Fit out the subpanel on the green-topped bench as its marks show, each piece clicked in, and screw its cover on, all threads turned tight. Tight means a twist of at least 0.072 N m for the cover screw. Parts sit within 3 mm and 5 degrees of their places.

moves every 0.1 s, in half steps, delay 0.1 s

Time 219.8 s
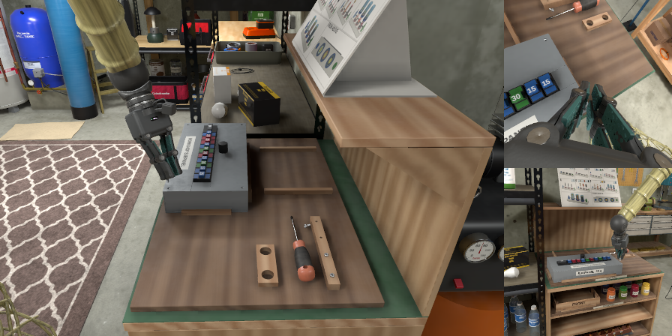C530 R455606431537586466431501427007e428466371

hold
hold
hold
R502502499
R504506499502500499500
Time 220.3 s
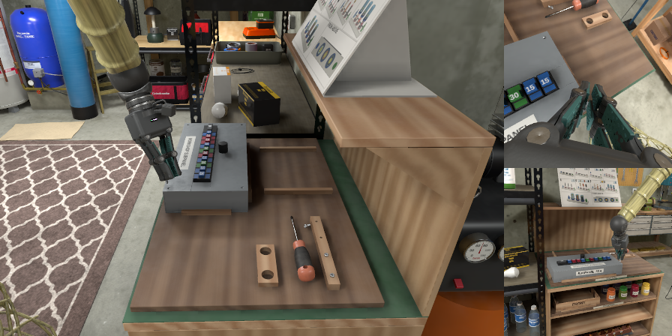C530 R455606431536586465431500428007e429467371

R502508499
R500508500
R500508500
hold
hold
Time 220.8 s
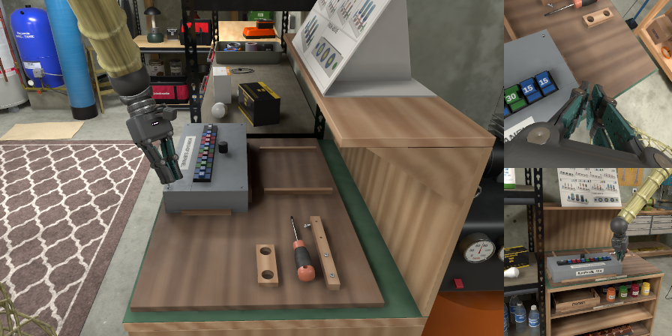C530 R455609430537587466431501428007e429468372

R498500501
hold
hold
R500500500
R500502500
R500504500
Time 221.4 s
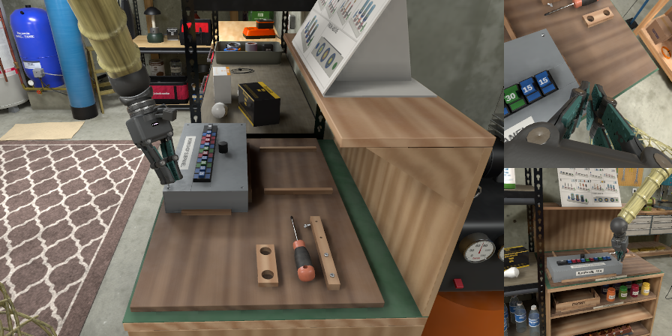C530 R455609430537587466431501428007e429468372

R498506501
R498508501
R500510500
R500510500
R498512501
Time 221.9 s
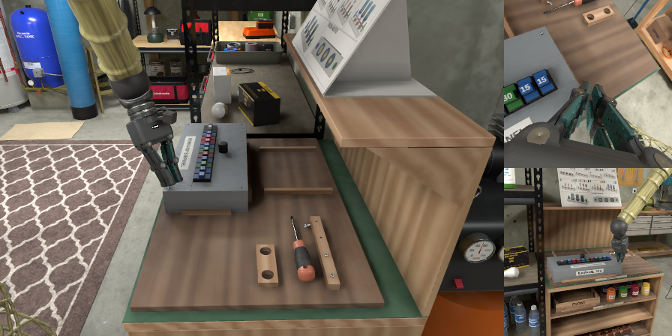C530 R455610430537587466431501428007e430468373

hold
hold
R498502501500500500510
R498502501500500500507
hold
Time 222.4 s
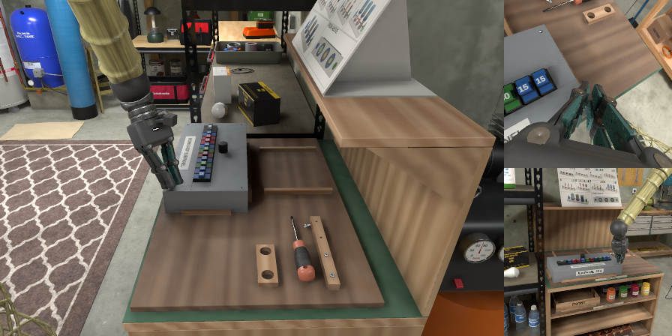C530 R455612430537587466431501428008e430469374

hold
hold
hold
R500486500e500498487
R504474499
R522472496500494500500
